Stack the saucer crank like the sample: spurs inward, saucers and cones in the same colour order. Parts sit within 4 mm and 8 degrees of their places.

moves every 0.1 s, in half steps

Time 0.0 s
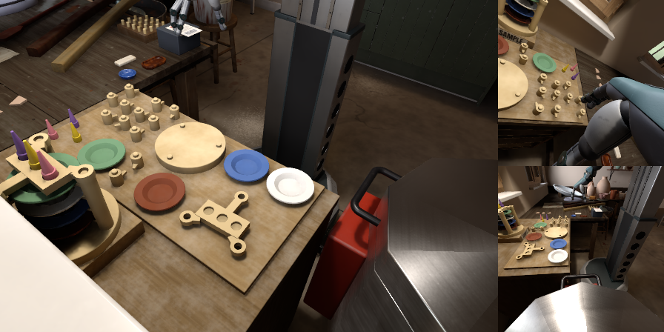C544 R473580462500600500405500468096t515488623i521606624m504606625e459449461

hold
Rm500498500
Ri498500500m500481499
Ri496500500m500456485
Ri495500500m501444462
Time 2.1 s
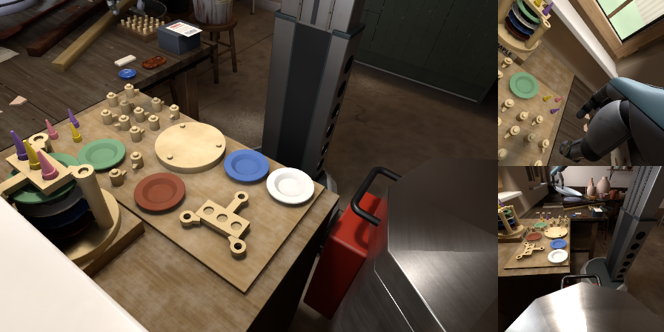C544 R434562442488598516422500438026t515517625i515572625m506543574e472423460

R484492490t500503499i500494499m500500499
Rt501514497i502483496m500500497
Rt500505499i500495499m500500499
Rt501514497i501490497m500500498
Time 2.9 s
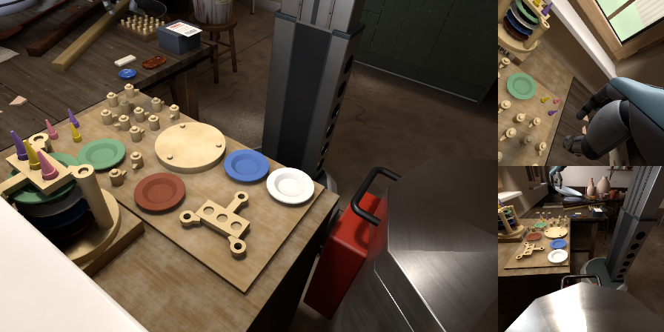C544 R433563441487598516422500437019t515523624i515571625m506543574e473423460

R500542500e499542499
R500550500e495550497
R500548500e496548498
R500544500e500544500
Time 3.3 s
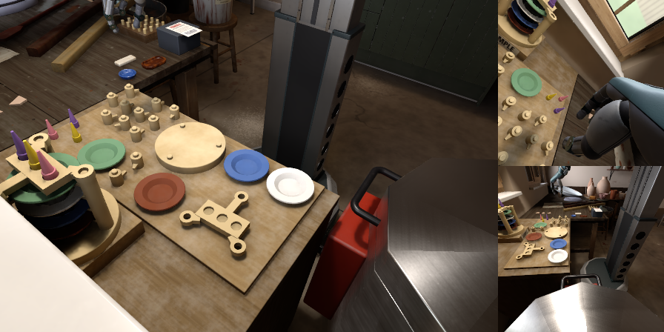C544 R433572441487598516422500437020t515522624i515571625m506543574e472433459

R500540500e503542500
R500532500e507534502
R500518500e507518502
hold
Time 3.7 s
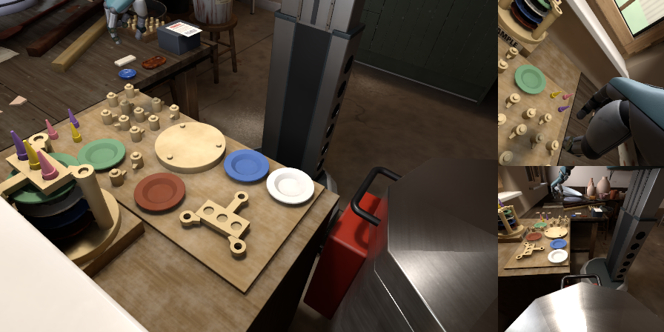C544 R433579441487598516422500437020t515522624i515571625m506543574e473440460

hold
hold
hold
R505512509495510497500t500498500i500502500
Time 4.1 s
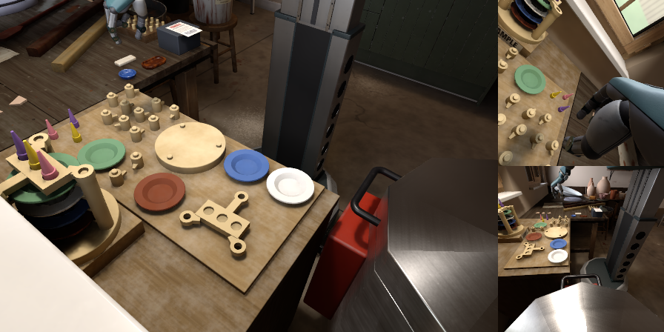C544 R433579442487598516422500438020t515522624i515571625m506543574e473440460

R509526519488524492500
R512552529481538487500i500502500
R516574536474548486500
R519586539471552488500
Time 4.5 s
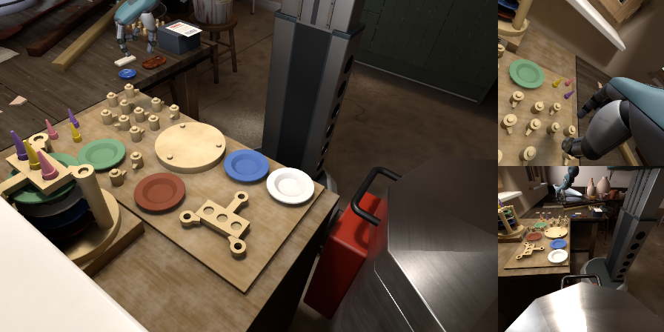C544 R436591447499600502407500463023t515521624i515574625m506543574e466448461

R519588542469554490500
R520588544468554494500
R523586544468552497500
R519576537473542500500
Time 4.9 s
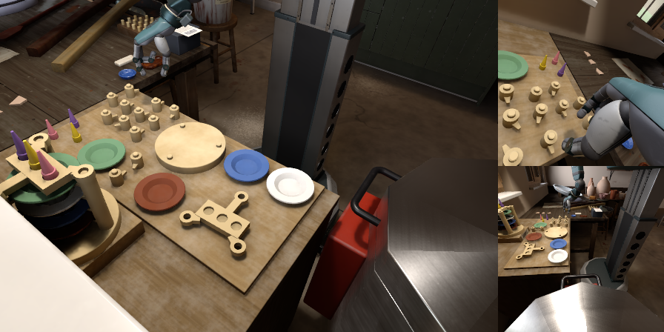C544 R441610455500598479400500501023t515520624i515574625m506543574e457469465

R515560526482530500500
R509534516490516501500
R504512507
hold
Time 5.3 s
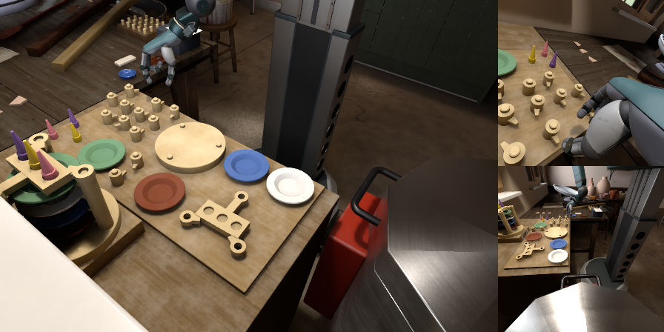C544 R442616457497596473401500511023t515520624i515574625m506543574e454480467

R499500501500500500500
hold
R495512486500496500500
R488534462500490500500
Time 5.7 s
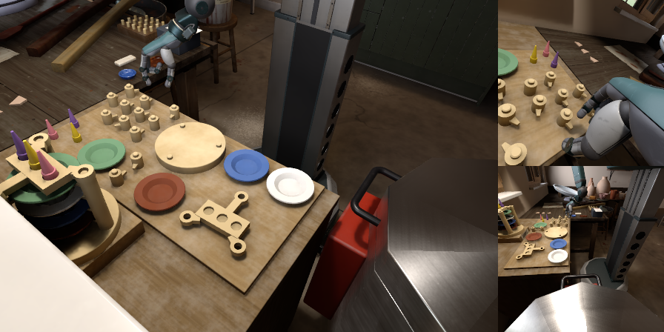C544 R441618455497596473400500509023t515520624i515574625m506543574e454481467

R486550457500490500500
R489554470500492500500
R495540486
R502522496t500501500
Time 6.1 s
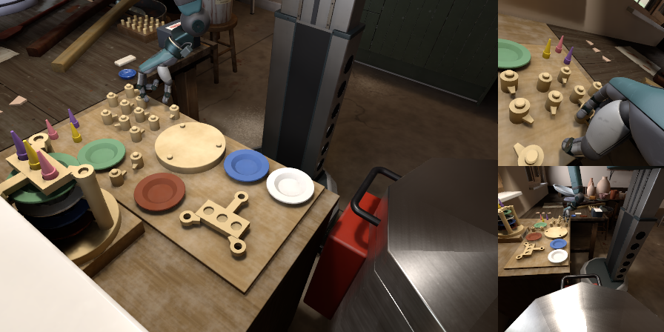C544 R440627450499596473400500504023t515520624i515573625m506543574e455490462

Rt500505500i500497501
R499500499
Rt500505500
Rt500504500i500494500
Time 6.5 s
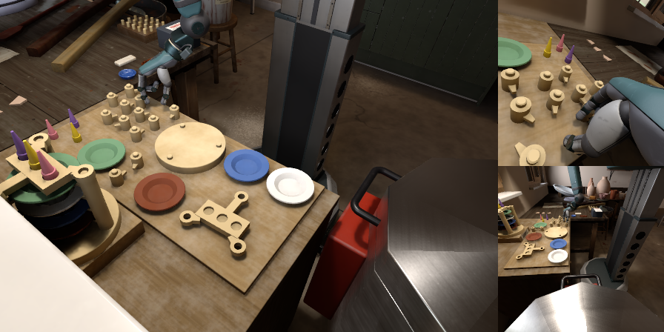C544 R440627450499596472400500504016t515526624i515569626m506543574e455491462

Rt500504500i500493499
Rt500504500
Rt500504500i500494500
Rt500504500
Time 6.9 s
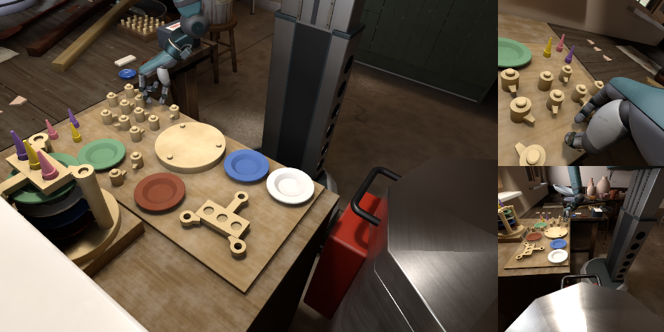C544 R440627450499596472400500504008t515530624i515562625m506543574e455491462

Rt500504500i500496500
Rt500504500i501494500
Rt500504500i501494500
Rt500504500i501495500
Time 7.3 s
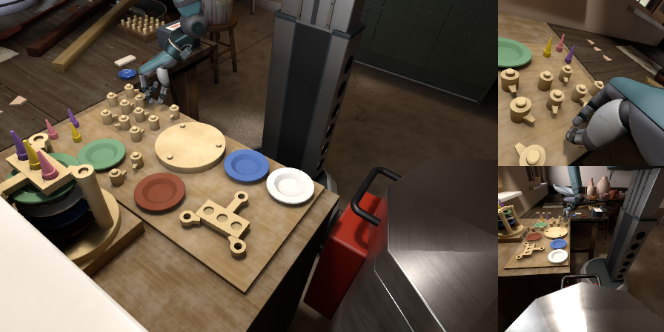C544 R440627450499596472400500504000t515535624i516556626m506543574e455491462

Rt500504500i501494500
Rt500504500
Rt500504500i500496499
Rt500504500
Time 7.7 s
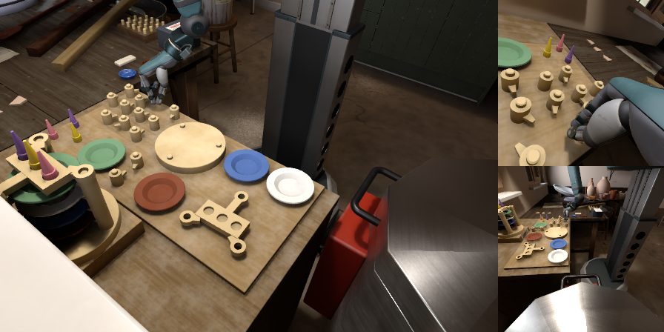C544 R440627450499596472400500504000t515538624i517552626m506543574e455491462

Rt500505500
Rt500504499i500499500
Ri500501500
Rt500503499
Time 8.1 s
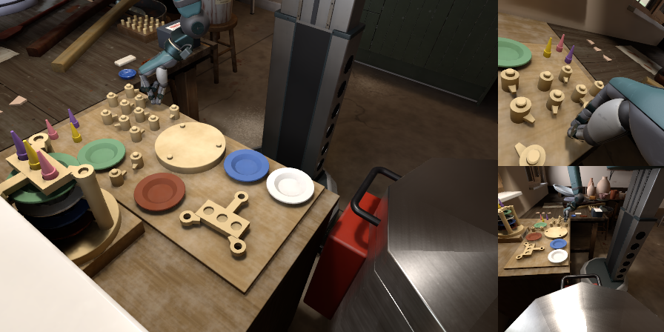C544 R440627450499596472400500504000t515540625i517552626m506543574e455491462

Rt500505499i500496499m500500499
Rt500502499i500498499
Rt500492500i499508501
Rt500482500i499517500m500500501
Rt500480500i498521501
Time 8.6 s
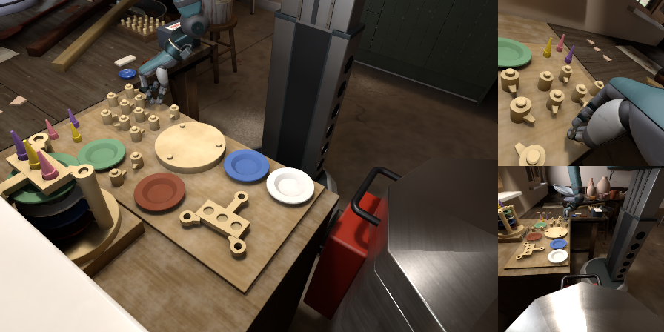C544 R440627450499596472400500504000t515537624i516555626m506543573e455491462

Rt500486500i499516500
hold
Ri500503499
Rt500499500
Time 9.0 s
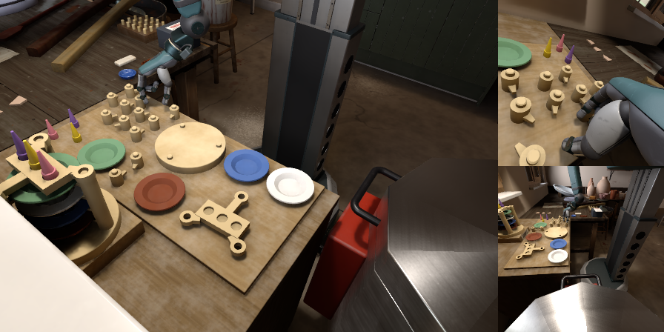C544 R440627450499596472400500504023t515520625i515573626m506543574e455491462

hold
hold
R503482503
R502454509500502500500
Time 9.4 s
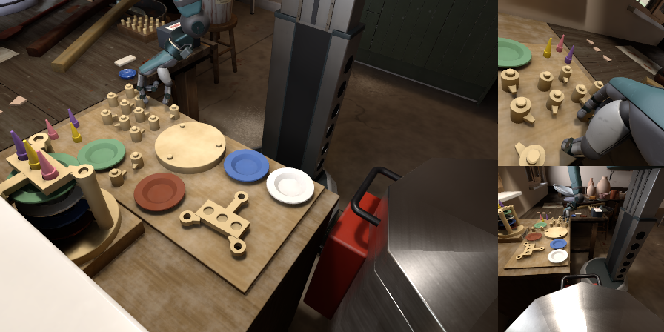C544 R440627450499596473400500504024t515520625i515574625m506543574e455489462

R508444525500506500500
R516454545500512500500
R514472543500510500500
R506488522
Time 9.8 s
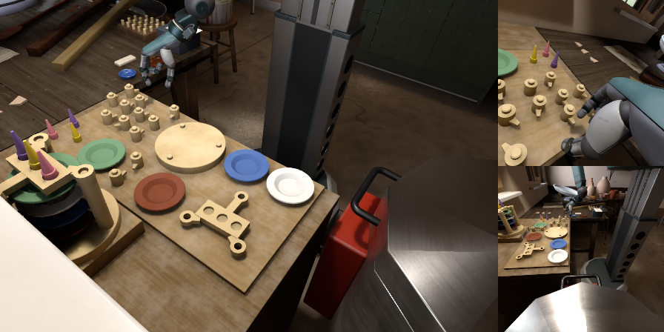C544 R442616457497596473401500511024t515520625i515574625m506543574e454481467

hold
hold
R497498500
R484492503499504499500
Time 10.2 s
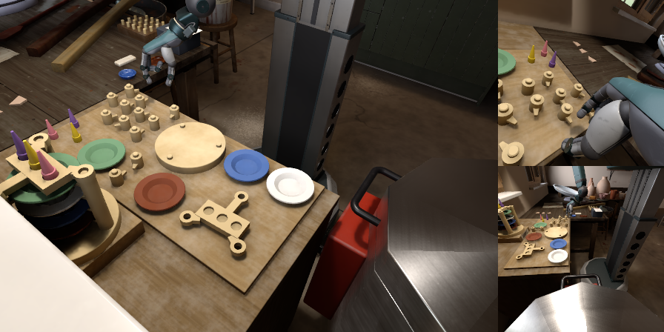C544 R442616458497596473401500511024t515520625i515574625m506543574e454480468

R466488506497508500500
R437492510496512501500
R413500513496514501500
R401502515493516501500
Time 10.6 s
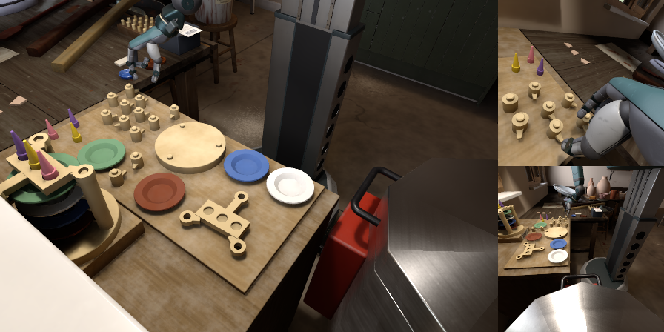C544 R430615459494595470402500519024t515520625i515574625m506543574e453478471

R404502515494516502500
R424506514496512501500
R448508511499508501500
R473506508499504501500
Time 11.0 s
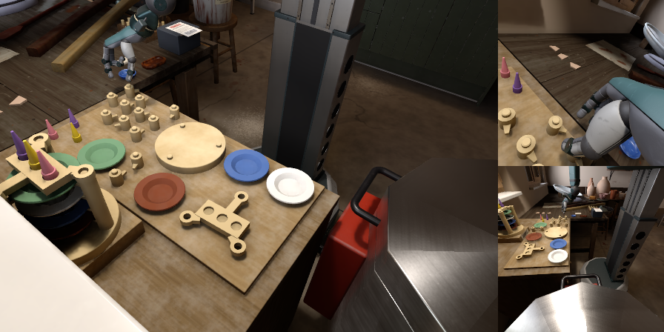C544 R413616461491594467404500527024t515520625i515574625m506543574e453479475

hold
hold
hold
R487520477500496500500
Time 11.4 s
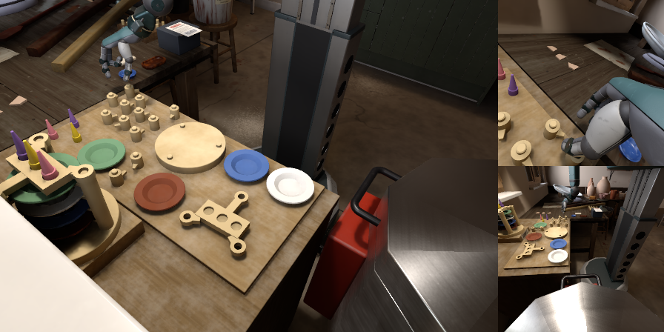C544 R412616462491594467404500528024t515520625i515574625m506543574e452480475

R474540456500492500500
R479554458500492500500
R487550474501494501500
R496532490
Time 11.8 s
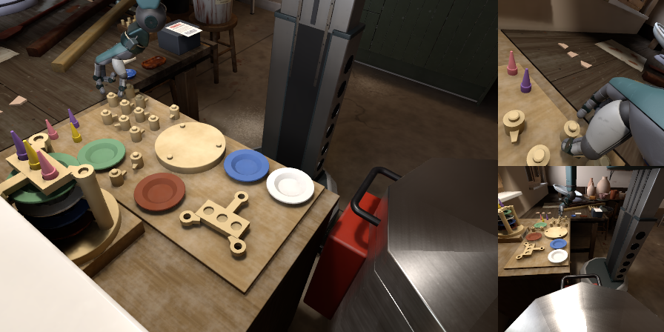C544 R408625455492594467403500523024t515520625i515574625m506543574e453490471

hold
hold
R500500500t500506500i500495500
hold
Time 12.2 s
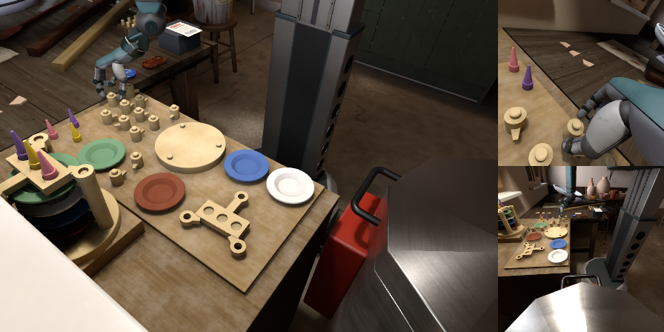C544 R408627454492594467403500522021t515522625i515572625m506543574e453492471

Rt500506500i500495500
Rt500505500i500495500
Rt500505500i500495500
Rt500505500i500495500
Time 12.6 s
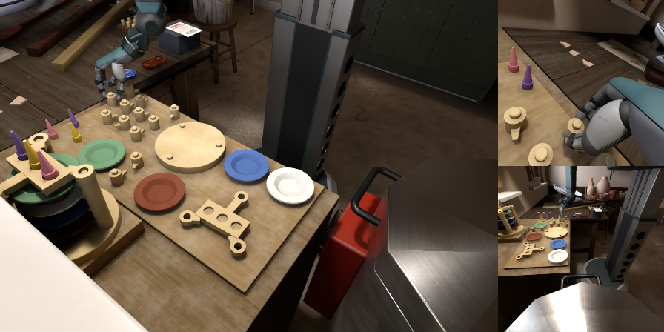C544 R408627454492594467403500522012t515528625i515567626m506543574e453492471

Rt500500499i500494500
Rt500503499i500497499m500500499
Rm500500498
Rm500500497
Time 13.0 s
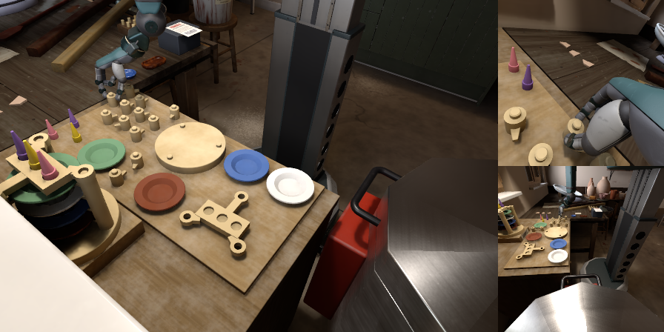C544 R408627454492594467403500522012t515527624i515566625m506544573e453492471

Rm500500497
hold
hold
R497500497513484497500
R498500494529466496500
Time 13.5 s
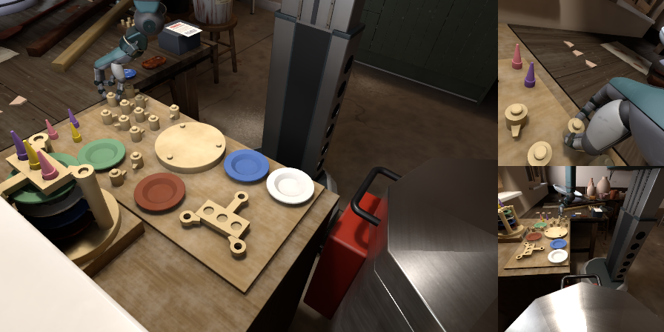C544 R408627454496596473401500515012t515528624i515566625m506544571e453491471

R499500493537452497500
R499500493541446501500
R501500492542442505500
R502500490542440508500
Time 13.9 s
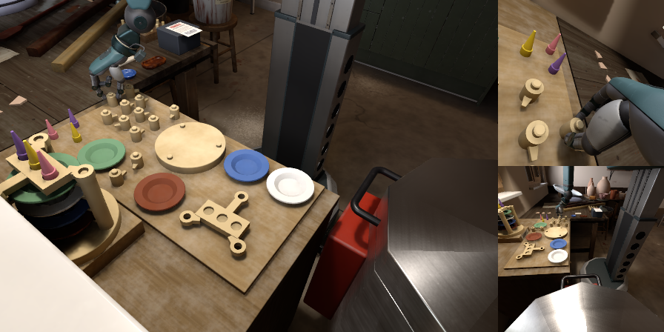C544 R408627454499600501403499475012t515528624i515566625m506544571e453489468

R503502492540440512500
R506502492540442518500
R507502493538442522500
R509502495537446526500
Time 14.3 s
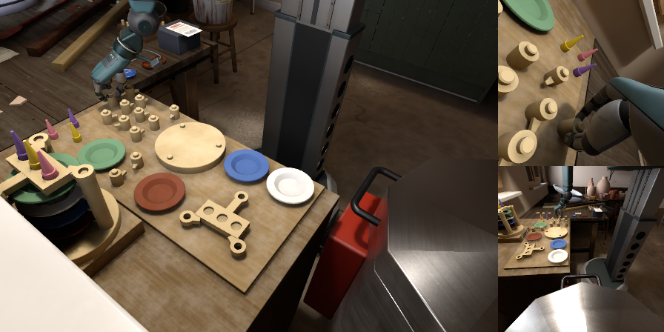C544 R408627453479594526423500437012t515528624i515566625m506544571e454490465

R509504495532454530500
R507504496525466526500
R500500500503496503500
R496494501484524482500
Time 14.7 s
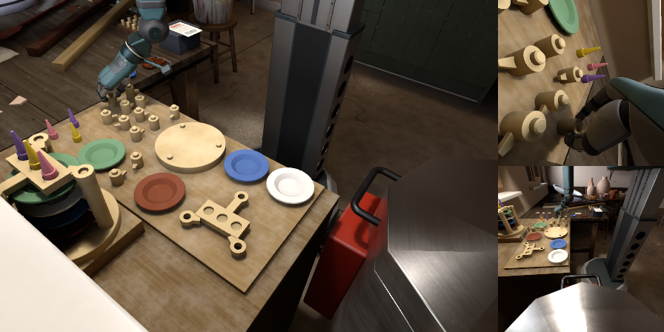C544 R408627453466589531432500426012t515528624i515566625m506544571e455492463

R497472500483524481500
R506448495
R534430481499496499500
R560428465500488500500
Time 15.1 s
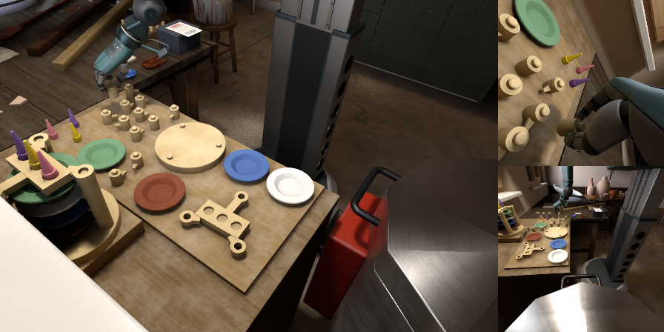C544 R413616450473592527429500430012t515528624i515566625m506544571e455481463

R582452451500484500500
R599482442500480500500
R604502440500476500500
R606506439500474500500
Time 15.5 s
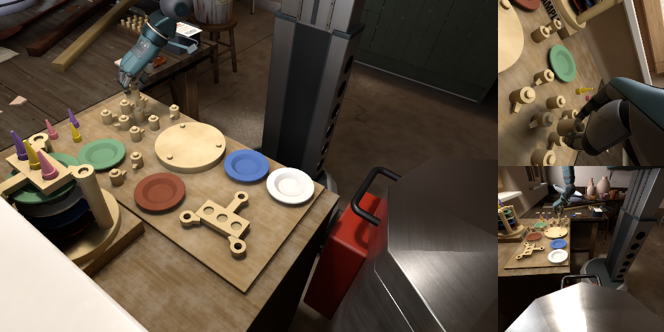C544 R433613438469592523440500420012t515528624i515566625m506544571e460474452

R607508437500474500500
R606508436499472499500
R606506436500470500500
R607506437500468500500
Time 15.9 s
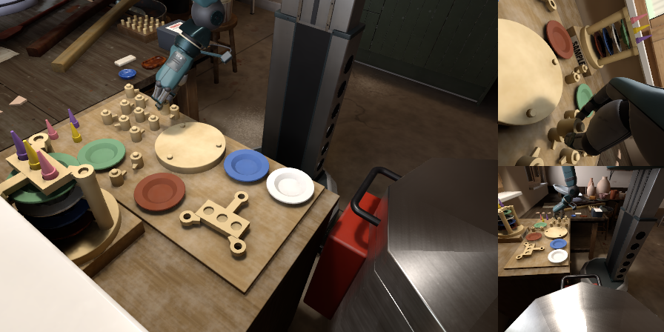C544 R455614425465592516459500409012t515528624i515566625m506544571e469476437

R609506436499468499500
R607506437499466499500
R607506437500464500500
R604508440501466499500
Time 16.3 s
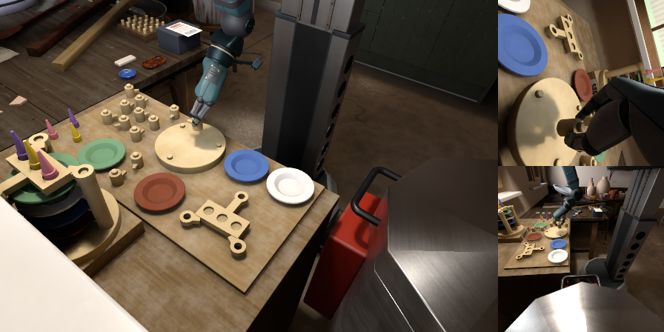C544 R474615414462592508479500402012t515528624i515566625m506544571e483479422

R585510451499472499500
R562512464499480499500
R532510479
hold
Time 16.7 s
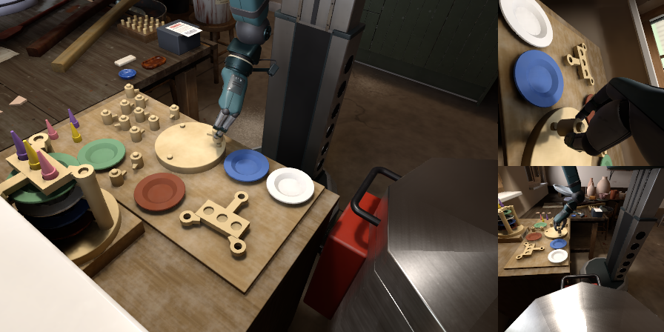C544 R487617406462592502494500400012t515528624i515566625m506544571e494482414

R504500499500498500500
hold
R501500499
R500502500
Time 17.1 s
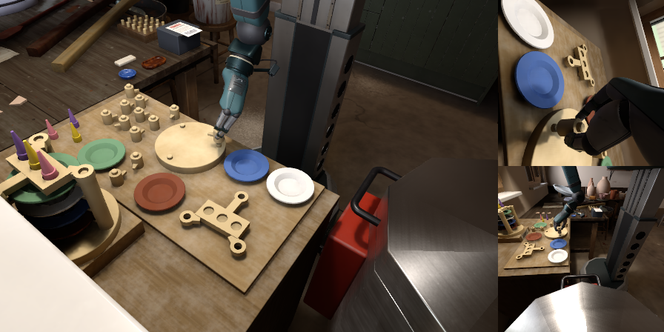C544 R488617406462592502495500400012t515528624i515566625m506544571e494482414

R500512500501500499500
R501522499504498499500
R501524499
R503518500
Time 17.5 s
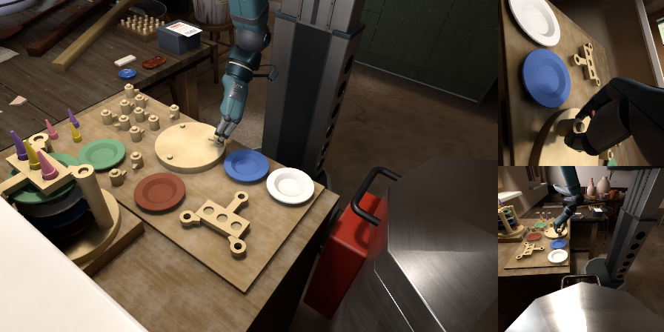C544 R488621406462592503496502400012t515528624i515566625m506544571e494485414

R500510500
hold
hold
hold
Rt500501500i500499500
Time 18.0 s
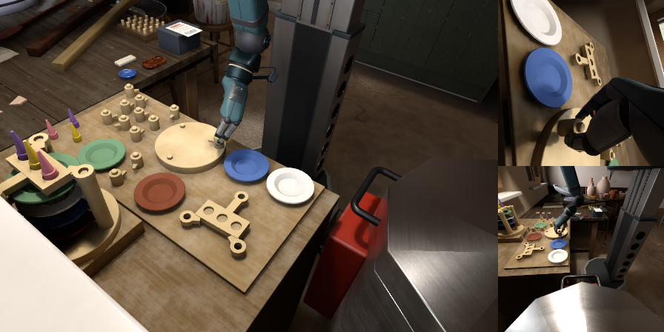C544 R488622406462592503496502400012t515528624i515566625m506544571e494486413

Rt501500500i500499500
Rt500498500i500502500
Rt500496500i500504500
hold
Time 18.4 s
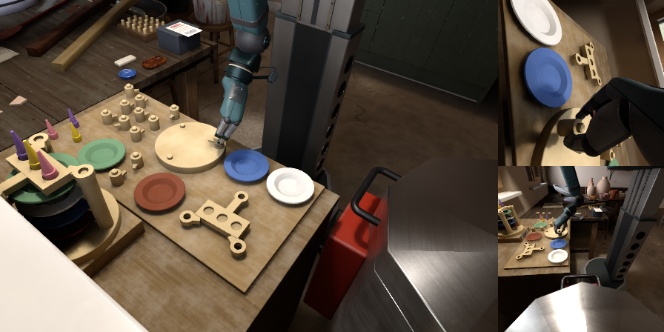C544 R488622406462592503496502400016t515525625i515569625m506544571e494486413

Rt500497500m500500501
Rm500500502
hold
R496488501501502499500t500499500i500501500m500500502
R487468503500508497500m500500502
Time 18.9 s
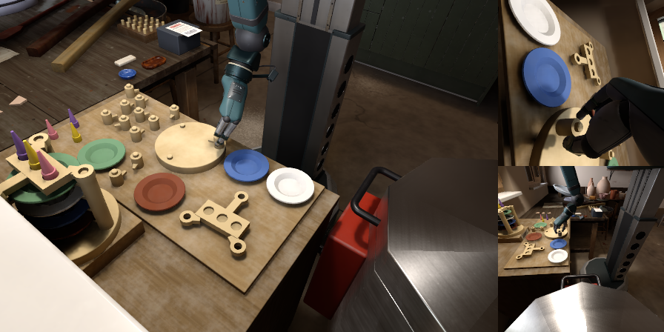C544 R487620406463593504495503400019t515523624i515571625m506543573e494485414

R463462509498520491500
R432474517497536487500
R412488521494548481500
R405496525493552480500
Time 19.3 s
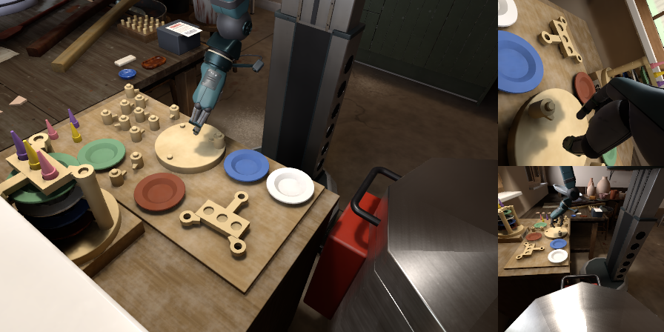C544 R474616410475596510468501405019t515523624i515571626m506543574e485477420

R403496527491554481500
R402496528490554482500
R403496529488552484500
R402498531487552485500
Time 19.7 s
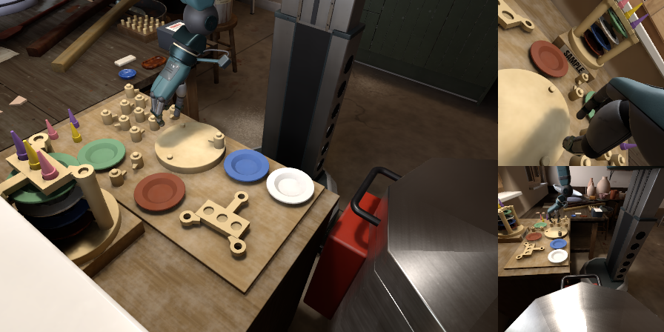C544 R454615415492599508434501425020t515523624i515571626m506543574e474474432

R402498531484552485500
R400498532481552487500
R410498531484546490500
R430504527486534493500
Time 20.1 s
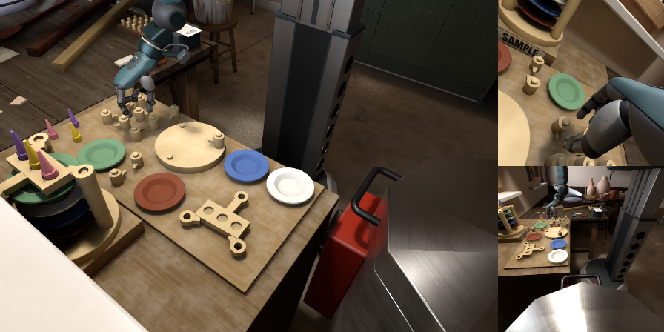C544 R436615420502600497412501452020t515523624i515571626m506543574e465475442

R456506517492522497500
R481504509
R496500504
hold
hold
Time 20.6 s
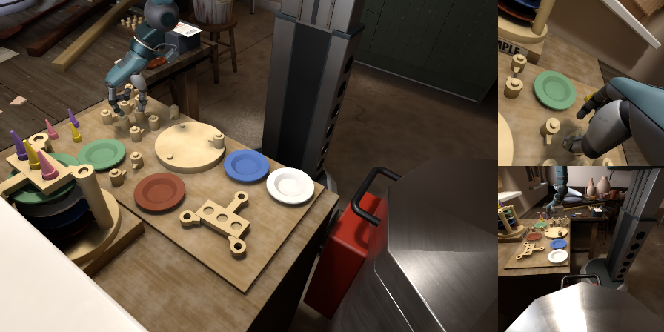C544 R432616422503600494409500458020t515523624i515571626m506543574e463476445

R504522483500496500500
R508546466500492500500
R506554468
R504548480499496501500
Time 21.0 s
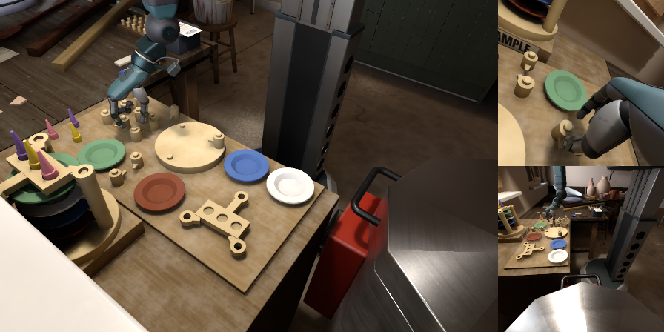C544 R433622417503600494411500455020t515523624i515571626m506543574e464484442

R502530493
hold
R501500499500500500500
Rt501506500i500494500
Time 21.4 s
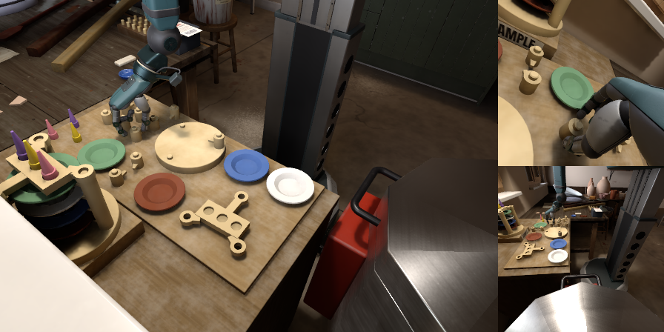C544 R433627416503600494411500454020t515523624i515571626m506543574e465488442

hold
Ri500494500
Rt500505500i500494500
Rt500501500i500498500
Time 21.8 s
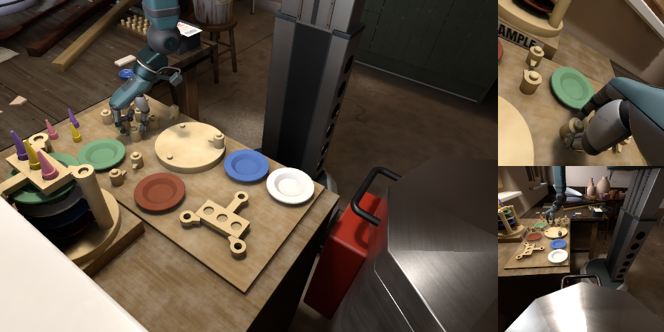C544 R433627416503600494411500454012t515528625i515566626m506543574e465488442

Rt500503499i500497499m500500499
Rm500500497
Rt500506499i501495499
Rm500500497
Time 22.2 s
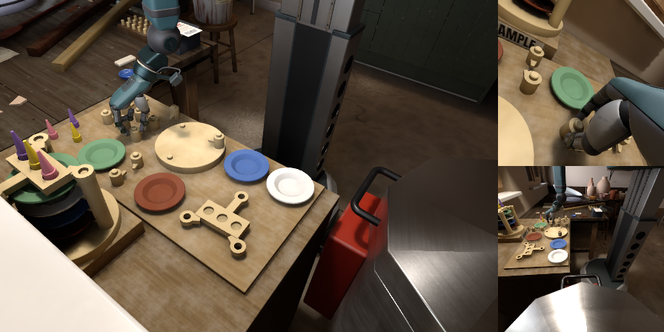C544 R433627416503600494411500454011t515528625i515565626m506543571e465488442

hold
hold
R499502501490516495500
R498504504478532490500
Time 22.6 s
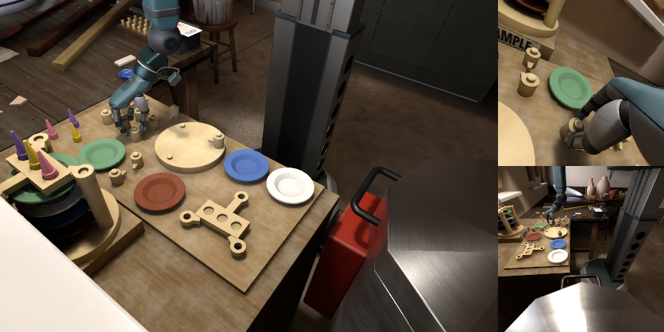C544 R433627416505599489408500461011t515528625i515565626m507544570e464488442

R499504508467544489500
R501504510462550491500
R501504510462546493500
R501504507469534495500
